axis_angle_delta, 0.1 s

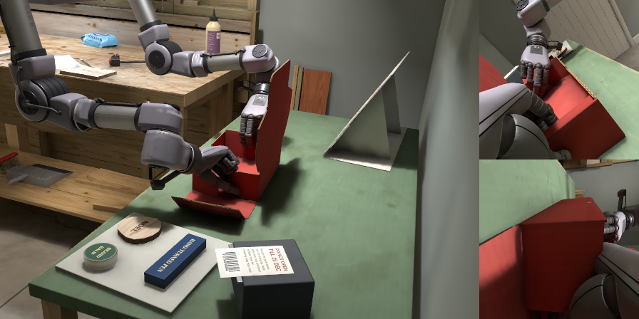R 560 -132 25, 72 22 -65, -18 97 13, 0, tips 13 38 123, 21 51 124, 5 50 125, -12 43 55, -28 40 51. L 511 101 48, 3 -18 -98, -3 98 -18, 5, tips 15 -39 122, 22 -59 123, 5 -59 122, -12 -44 55, -28 -40 51. Base. Camera 875 -1056 515, -29 87 -39, 94 34 5

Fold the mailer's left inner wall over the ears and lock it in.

right position: -0.5 -0.2 -0.8; rotation: 0.34 -0.93 0.12 0.5; thumb: 0.7 3.4 -1.8; index: -0.1 -1.6 -0.8; middle: 0.0 -1.8 -1.1; ring: 0.0 -0.1 0.1; little: 0.0 0.0 0.0
left position: -0.6 -0.7 -1.7; rotation: 0.95 0.32 0.07 4.5; gripper: 0.0; thumb: 0.6 -3.2 -1.7; index: -0.1 1.2 -0.5; middle: 0.0 0.9 -0.5; ring: 0.0 0.0 0.1; little: 0.0 0.1 0.1
base: 0.0 0.0 0.0
